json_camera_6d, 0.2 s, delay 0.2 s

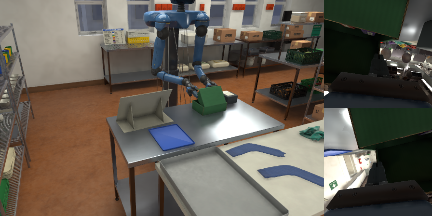R 308 -101 2105, 39 62 -68, 92 -19 35, 2. L 506 -141 2193, 46 61 -64, 87 -16 47, 2. Base. Camera 927, 2 -91 -42
{"right": {"position": [0.308, -0.101, 2.105], "rotation": [-0.083, 0.760, 0.645, 0.919, -0.193, 0.345], "gripper": 0.002}, "left": {"position": [0.506, -0.141, 2.193], "rotation": [-0.189, 0.778, 0.599, 0.866, -0.155, 0.475], "gripper": 0.002}, "base": [0.000, 0.000, 0.000]}

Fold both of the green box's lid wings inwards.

{"right": {"position": [0.306, -0.093, 2.108], "rotation": [-0.086, 0.754, 0.651, 0.917, -0.194, 0.347], "gripper": 0.000}, "left": {"position": [0.506, -0.135, 2.196], "rotation": [-0.191, 0.774, 0.603, 0.867, -0.154, 0.473], "gripper": 0.000}, "base": [0.000, 0.000, 0.000]}
